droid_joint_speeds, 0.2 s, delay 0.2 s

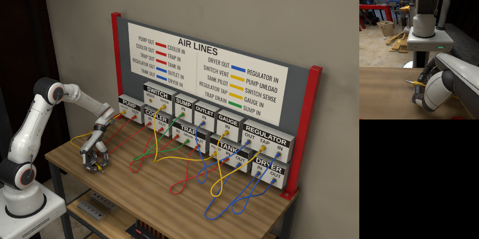R joints -8 35 100 -153 -109 74, 443 -37 13, -12 -52 -85, -96 29 -4, 0, tips 25 51 154, 26 80 156, 9 62 91, -14 59 81, -31 59 74. Torso joints 438. Base. Camera -508 -1279 1251, 67 52 -53, 62 -79 0

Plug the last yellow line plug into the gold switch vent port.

[0.29, -0.39, 0.13, 0.20, 0.47, 0.12, 1.00, 0.001, 0.008, -0.006, 0.002, -0.009, -0.008, 0.000, 0.000, 0.000, -0.002, 0.007, -0.003, 0.000, 0.000, 0.000, 0.000, 0.000, 0.000, 0.00]
